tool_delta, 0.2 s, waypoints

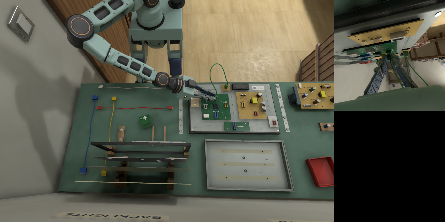R 178 814 392, 86 50 -6, 2 8 100, 15. Base. Camera 880, -5 93 36, 100 5 0

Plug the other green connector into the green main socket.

R502501504500500500493 B500500500
